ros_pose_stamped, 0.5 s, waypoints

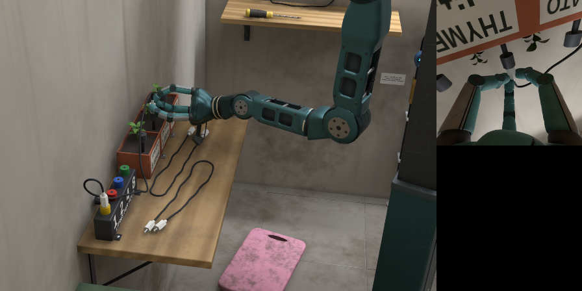R 572 61 140, 86 50 12, -43 57 69, 4, tips 0 -7 148, 17 10 153, -4 2 148. Base. Camera -304 1299 955, 41 -74 -53, -87 -49 2
pose: {position: {x: 0.5719, y: 0.0610, z: 0.1402}, orientation: {x: 0.080, y: 0.659, z: 0.455, w: 0.594}}
gripper: {position: 0.0042}
thumb: {thumb_x: 0.0000, thumb_y: -0.0067, thumb_z: 0.1477}
index: {index_x: 0.0170, index_y: 0.0098, index_z: 0.1528}
middle: {middle_x: -0.0043, middle_y: 0.0025, middle_z: 0.1483}
base: {forward: 0.0000, left: 0.0000, turn_left: 0.000}

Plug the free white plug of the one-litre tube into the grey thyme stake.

pose: {position: {x: 0.5736, y: 0.0607, z: 0.1435}, orientation: {x: 0.080, y: 0.658, z: 0.455, w: 0.595}}
gripper: {position: 0.0395}
thumb: {thumb_x: 0.0000, thumb_y: 0.0197, thumb_z: 0.1273}
index: {index_x: -0.0276, index_y: -0.0161, index_z: 0.1100}
middle: {middle_x: 0.0286, middle_y: -0.0164, middle_z: 0.1128}
base: {forward: -0.0001, left: 0.0000, turn_left: 0.000}
